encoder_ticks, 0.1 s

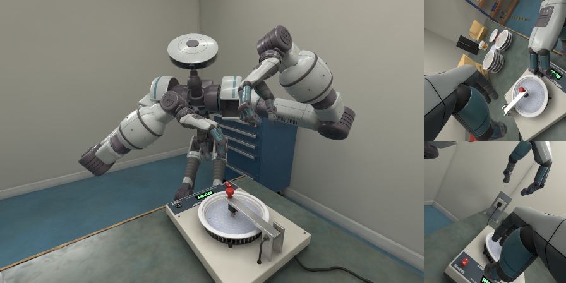R joints 93 23 -55 135 -136 78 -145, 546 165 179, 20 30 -93, 51 78 36, 51, tips 21 21 153, 30 93 155, 6 93 155. L joints 98 65 -23 130 78 -95 -2, 613 320 332, 32 30 -90, -70 71 -1, 55, tips 22 -20 153, 30 -95 155, 6 -96 155. Torso joints 278. Camera 1187 279 454, -93 -17 -33, -18 98 -1
3109,2307,1422,3586,506,2935,394,51,21,21,153,30,93,155,6,93,155,3166,2792,1790,3530,2932,966,2028,55,22,-20,153,30,-95,155,6,-96,155,278

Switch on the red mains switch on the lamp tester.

3116,2320,1436,3595,529,2941,394,50,21,23,153,30,93,155,6,93,155,3166,2792,1789,3530,2931,966,2028,55,22,-21,153,30,-95,155,6,-96,155,278
